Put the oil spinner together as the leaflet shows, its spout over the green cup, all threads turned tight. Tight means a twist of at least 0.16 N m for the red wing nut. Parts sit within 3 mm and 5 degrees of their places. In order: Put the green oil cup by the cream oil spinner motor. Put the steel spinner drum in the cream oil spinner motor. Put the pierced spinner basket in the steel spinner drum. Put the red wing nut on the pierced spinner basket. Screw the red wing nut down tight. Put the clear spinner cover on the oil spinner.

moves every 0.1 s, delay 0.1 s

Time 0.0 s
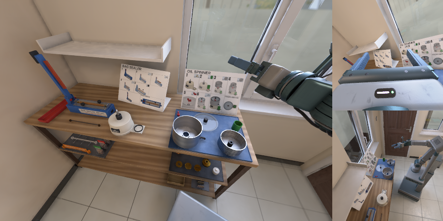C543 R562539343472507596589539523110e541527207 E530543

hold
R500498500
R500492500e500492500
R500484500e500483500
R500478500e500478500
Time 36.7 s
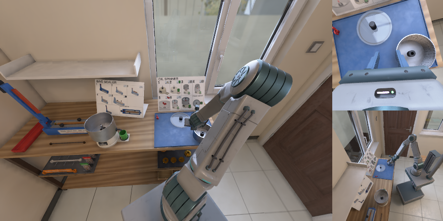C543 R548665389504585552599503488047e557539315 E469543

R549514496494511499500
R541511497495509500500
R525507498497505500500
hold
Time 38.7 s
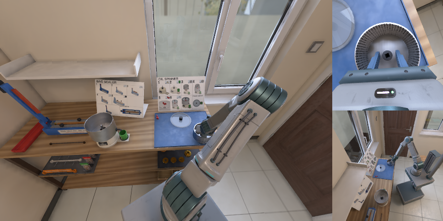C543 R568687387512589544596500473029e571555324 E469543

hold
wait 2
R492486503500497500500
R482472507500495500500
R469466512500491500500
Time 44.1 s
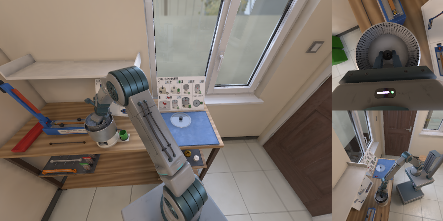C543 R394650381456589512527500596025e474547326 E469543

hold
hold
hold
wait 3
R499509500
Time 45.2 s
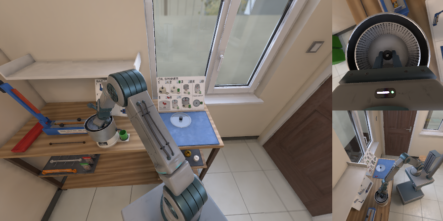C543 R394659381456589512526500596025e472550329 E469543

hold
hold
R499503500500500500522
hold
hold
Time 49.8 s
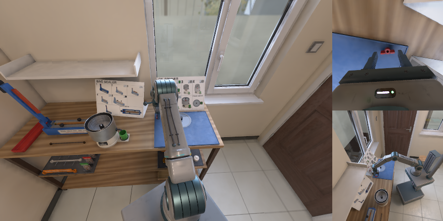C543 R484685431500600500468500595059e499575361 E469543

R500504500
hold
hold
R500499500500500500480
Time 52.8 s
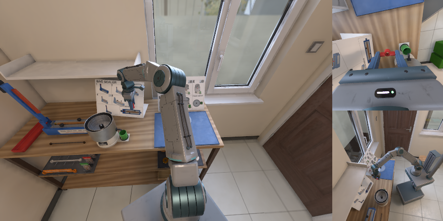C543 R443637408500600500506500400043e504555348 E469543

R471497484500457500500e492507505
R469499483500456500500e490508505
R469500482500456500500
R469500482500457500500
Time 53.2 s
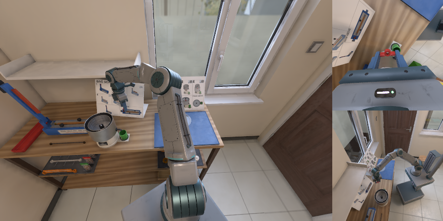C543 R430636401500600500564500423043e500558350 E469543

R469499483500457501500
R469500483500457501500
R469500483501457500500
R469500482501456500500
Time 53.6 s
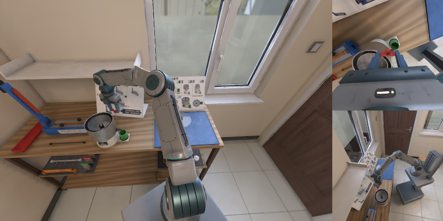C543 R418636394500600500597500476043e494562352 E469543

R469500482500456500500e482515504
R470501483500457500500e481517504
R469500483500457500500
R468499482500456501500
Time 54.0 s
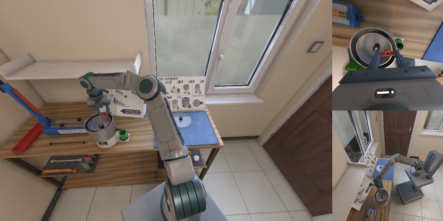C543 R404636386500600500592500538043e486568353 E469543

R471503483500459500500
R482517490500474500500
R494529497
R501523500
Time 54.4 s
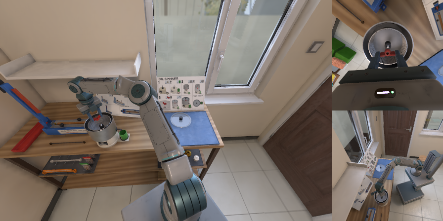C543 R395640381501600500565500576043e478573353 E469543

hold
R500500500
hold
R500502500
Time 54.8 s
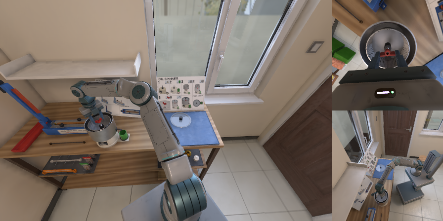C543 R395644381500600500565500576043e478575354 E469543

R501507500
R501513500
R501516500
R500513500e501509505
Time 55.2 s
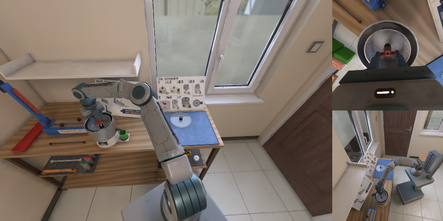C543 R395648381500600500565500576043e478576354 E469543

R500507500e501505503
Re501502501
hold
hold
R500504500500523500500
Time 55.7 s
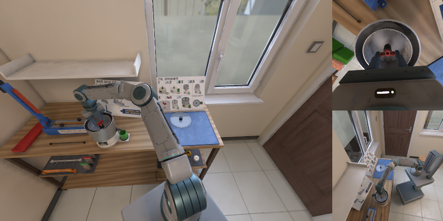C543 R395650381500600500565500576043e478578356 E469543

R499504500500546500500
R499503501500557500500
R499501501500558500500e496492494
R499501501500558500500
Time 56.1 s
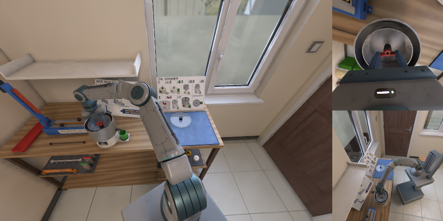C543 R395650381500600500594500534043e477575353 E469543

R499501501500558500500
R500501501500558500500
R500501501500558500500
R500501501500558500500e494493492
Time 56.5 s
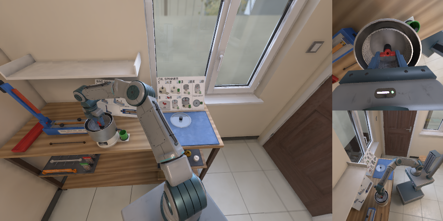C543 R395650381500600500588500452043e475571350 E469543

R500501501500558500500
R500501500500558500500
R500501500500558500500
R500500500499557500500
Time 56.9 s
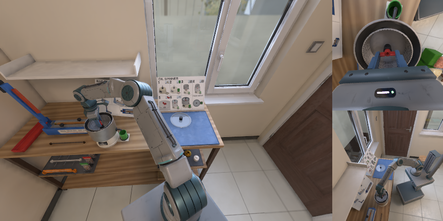C543 R395650381500600500523500403043e472568346 E469543

R500500500499557500500
R500500500499558500500e494495492
R500500499499558500500
R500500499499558500500
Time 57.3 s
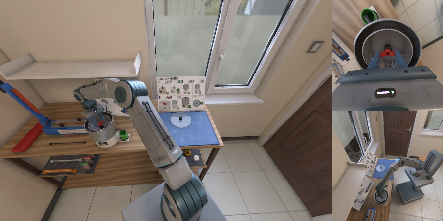C543 R395650381500600500443500418043e469565342 E469543

R500500499499557500500
R499500498500557500500
R499500498500557500500
R499500498499558501500e493497491
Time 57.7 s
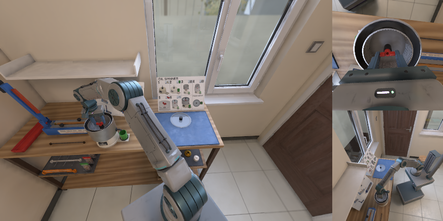C543 R395650381501600501401501487043e465562336 E469543

R498500498500558501500
R498500498500557500500
R498499499500557501500
R498499499500557501500
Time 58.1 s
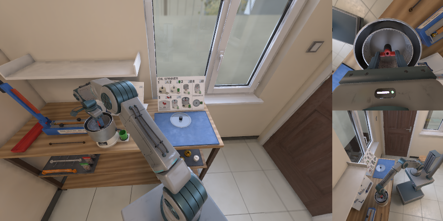C543 R395650381501600500424500565043e461561332 E469543

R497499499500557501500e492498491
R497499499500557501500
R497499499500556501500
R497499499500551500500
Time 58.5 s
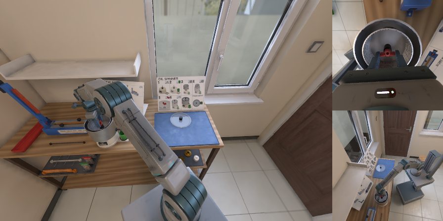C543 R395650381501600500497500600043e458560328 E469543

R497499499500544500500
R498499500500537501500e485502483
R498499500500522501500
R498499500500508500513
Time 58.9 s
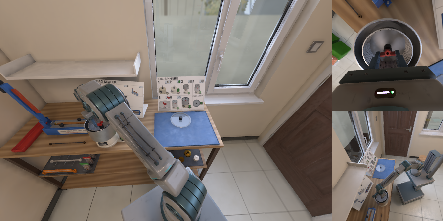C543 R395650381501600500559500581043e453561322 E469543

hold
hold
hold
hold
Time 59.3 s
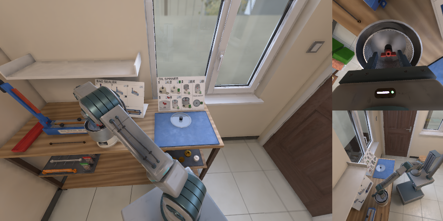C543 R395650381501600500565500576056e452561321 E469543

hold
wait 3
R501500500
hold
R501500501
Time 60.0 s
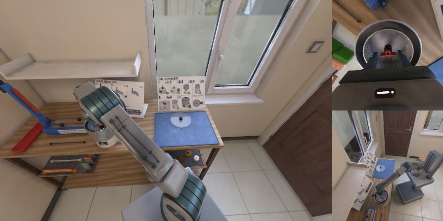C543 R395650381501600500565500576056e452561321 E469543

hold
hold
R500500500500496500500
R500500499500476500500
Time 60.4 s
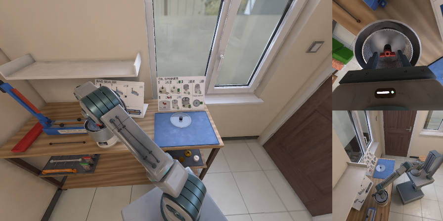C543 R395650381501600500565500576056e452561321 E469543

R500500500500455501500
R501500500500445501500
R501500500501443500500
R500500500501443500500
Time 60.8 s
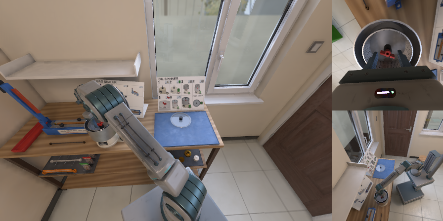C543 R395650381500600500517500599056e455560324 E469543

R499500499500442500500
R500500500500442500500
R501500500500443500500
R501500500500443500500
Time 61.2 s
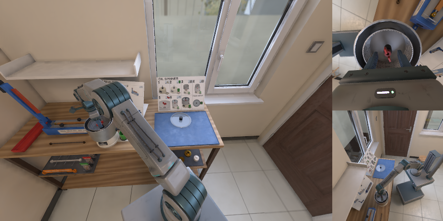C543 R395650381500600500438500578056e458560328 E469543

R501500500500443500500
R500500500500443500500
R500500500500442500500
R500500500500442500500e510504514
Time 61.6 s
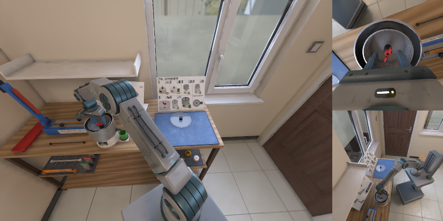C543 R395650381500600500400500507056e462560332 E469543

R500500500500443500500
R501500500500443500500
R501500500500443500500
R500500500500443500500
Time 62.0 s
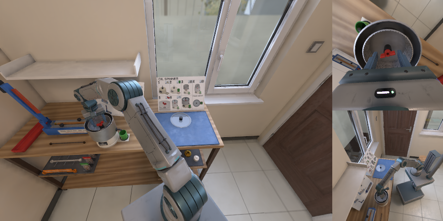C543 R395651381500600500428500430056e466562337 E469543

R500500500500442500500
R500500500500442500500
R501500500500443500500e509508512
R500500500500443500500
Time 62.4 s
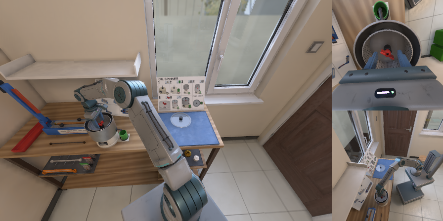C543 R396651381500600500504500400056e469564342 E469543

R500501500501443500500
R500500500501442500500
R500500499500442500500
R501500500500443500500
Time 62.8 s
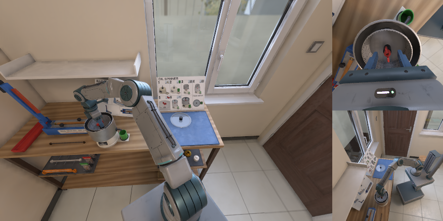C543 R395651381501600501577500436056e473567346 E469543

R500500500500443500500e508511512
R500500500500443500500
R500501500500443500500
R500500500500442500500
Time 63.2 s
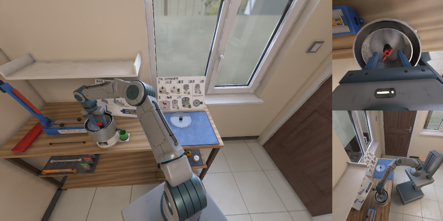C543 R395651381501600500599499514056e475572350 E469543

R501500500500446500500
R501500501500466500500
R500501500500487500500
hold
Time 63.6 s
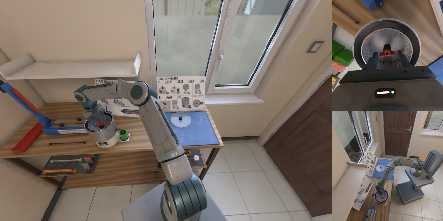C543 R396651381501600500566499575056e477575353 E469543

hold
R500499500500500500482
hold
hold
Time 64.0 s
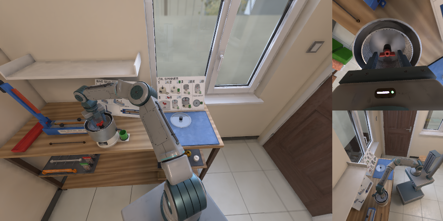C543 R395651381500600500564499577045e477575353 E469543

hold
hold
hold
R501500500500524500500
R501500500500547500500e498493495
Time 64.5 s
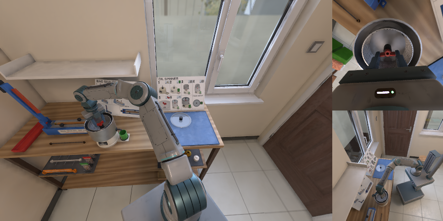C543 R395651381500600500566500575043e477575353 E469543

R501500500500557500500
R501500500500558500500
R501500500500558500500
R501500500500558500500
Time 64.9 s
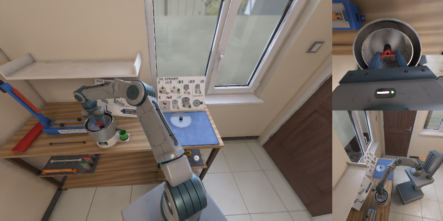C543 R395651381500600500600500503043e475571350 E469543

R501500500500558500500
R502500500500558500500e496493492
R502500500500558500500
R502500500500558500500
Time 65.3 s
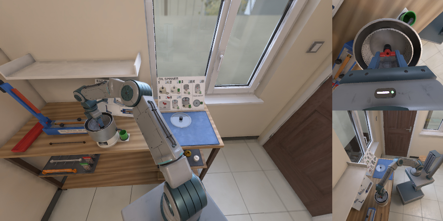C543 R395651381500600500569500427043e473568346 E469543

R502500500500558500500
R502500500500558500500
R502500499500557500500
R502500499500557500500
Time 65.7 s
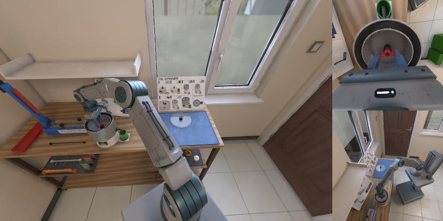C543 R395651381500600500492500400043e469565342 E469543

R502500499499558500500
R502500499499558500500e493495491
R502500498499558500500
R502501498499558500500
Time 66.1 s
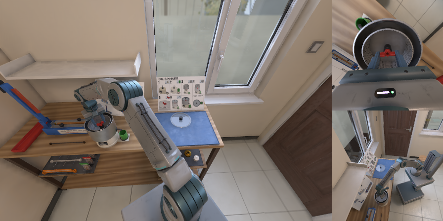C543 R395651381500600501421500439043e466562337 E469543

R501501497499558500500
R501501497499557500500
R501501497499557500500
R501501497499558500500
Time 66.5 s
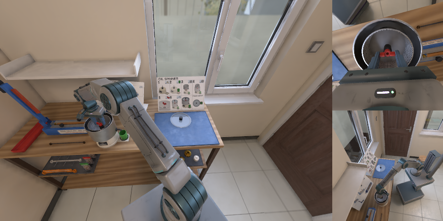C543 R395651381500600501402500518043e462561332 E469543

R500501497499558500500e493499491
R500501497499557500500
R500501497499557501500
R500501498499558501500
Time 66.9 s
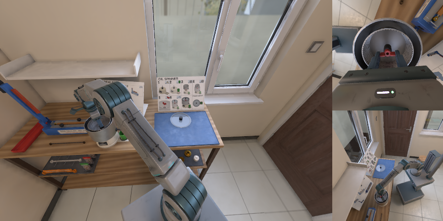C543 R395651381501600500447500585043e458560328 E469543

R500501498499558500500
R499501498500558500500
R499501498500557500500
R499501498499553500500
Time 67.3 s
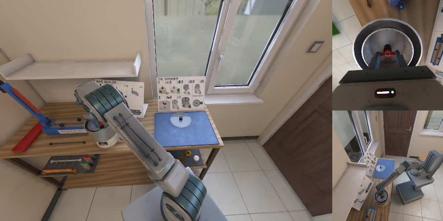C543 R395651381500600501529499596043e454560323 E469543

R500501499499534500500
R500501499500514500513
hold
hold
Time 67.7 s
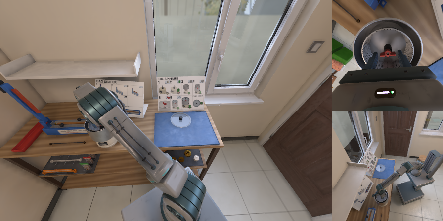C543 R396651380500600501565499576056e451561320 E469543

hold
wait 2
R500500500500476500500
R500500501500453500500
R501500501500443500500
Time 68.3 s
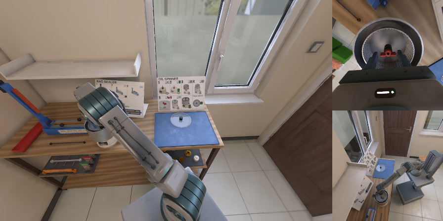C543 R395651380500600500555500584056e452561321 E469543

R501499500500443500500
R500499500500443500500
R500500500500443500500
R500500500500442500500
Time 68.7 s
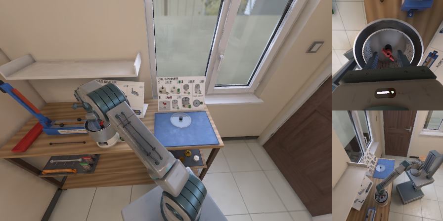C543 R396651381500600500475500597056e456560325 E469543

R500500500500442500500
R500499500500443500500
R501500500500443500500
R501500500500443500500
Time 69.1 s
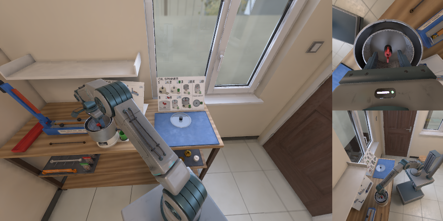C543 R395651381500600500411500546056e459560329 E469543

R501500500500443500500
R500500501500442500500
R500500501500442500500e511505514
R500500500500443500500
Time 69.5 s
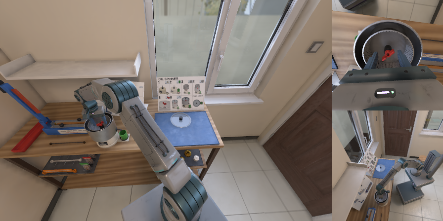C543 R396651381500600500406500465056e463561334 E469543

R500500500500443500500
R500500499500443500500
R500500500500442500500
R501500501500442500500
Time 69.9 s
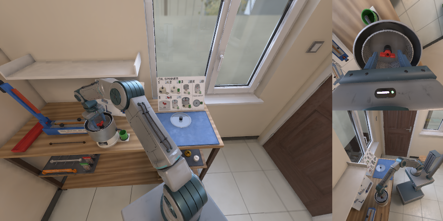C543 R396651381500600500463500407056e467563339 E469543

R500500500500443500500
R500500500500443500500e509508512
R500499500500443500500
R500500501500443500500
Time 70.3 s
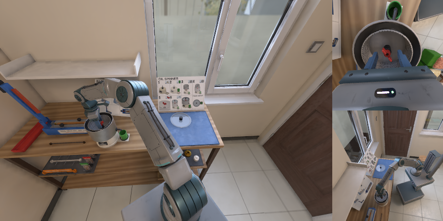C543 R396651381500600500544500410056e471566344 E469543

R500500500501442500500
R500500500500442501500
R501500500500443500500
R501500501500443500500e508510511
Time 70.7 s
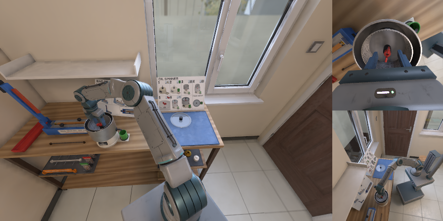C543 R395651381500600500596500473056e474569348 E469543

R500500499500442500500
R500500500500442500500
R500500500500447500500
R500500500500466501500
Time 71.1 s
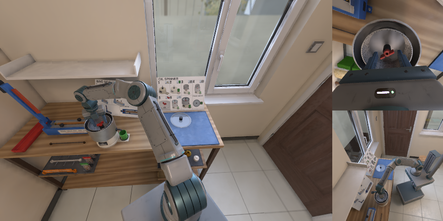C543 R395651381501600500584500554056e476573352 E469543

R500500500500487501500
R500500500
hold
R500500500500500500482
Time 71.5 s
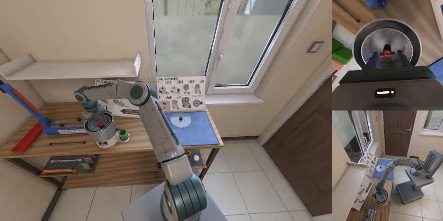C543 R395651381500600500564500577056e477574353 E469543

hold
hold
hold
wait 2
R501500500500524499500
